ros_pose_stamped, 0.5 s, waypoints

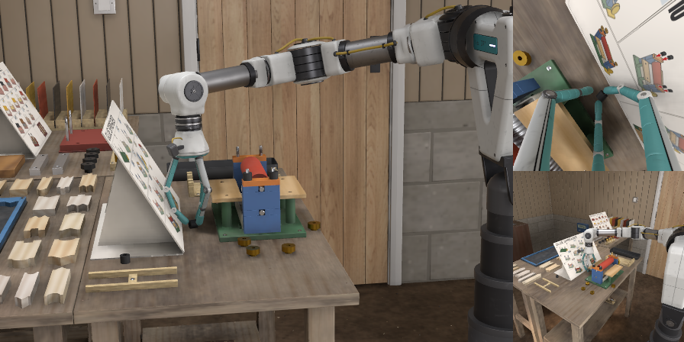R 654 -230 25, -1 7 -100, 49 -87 -7, 25, tips 0 -19 200, 16 9 199, -17 9 199. Base. Camera 754 1628 588, -13 -96 -24, -99 14 -2
pose: {position: {x: 0.6540, y: -0.2303, z: 0.0246}, orientation: {x: -0.966, y: -0.255, z: -0.004, w: 0.036}}
gripper: {position: 0.0250}
thumb: {thumb_x: 0.0000, thumb_y: -0.0190, thumb_z: 0.1996}
index: {index_x: 0.0158, index_y: 0.0094, index_z: 0.1995}
middle: {middle_x: -0.0167, middle_y: 0.0095, middle_z: 0.1995}
base: {forward: 0.0000, left: 0.0000, turn_left: 0.000}

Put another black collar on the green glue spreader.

pose: {position: {x: 0.6541, y: -0.2306, z: 0.0194}, orientation: {x: -0.966, y: -0.254, z: -0.006, w: 0.039}}
gripper: {position: 0.0255}
thumb: {thumb_x: 0.0000, thumb_y: -0.0183, thumb_z: 0.1989}
index: {index_x: 0.0181, index_y: 0.0103, index_z: 0.2000}
middle: {middle_x: -0.0163, middle_y: 0.0092, middle_z: 0.1990}
base: {forward: -0.0008, left: -0.0006, turn_left: 0.000}
